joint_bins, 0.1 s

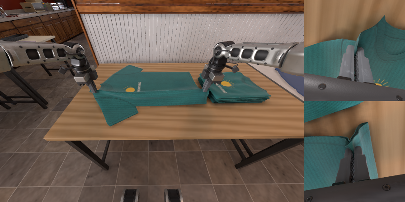R joints 98 35 -115 59 -74 75 -70, 578 -295 893, 2 0 -100, -100 -2 -2, 3. L joints 102 37 -121 62 -70 73 -70, 567 316 892, 2 0 -100, 100 1 2, 4. Torso joints 379. Base. Head 0 45. Camera 122 0 1255, 71 0 -71, 0 -100 0

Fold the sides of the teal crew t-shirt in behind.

133 131 129 133 127 130 130 0 136 129 123 133 131 128 129 0 128 128 128 128 128 128
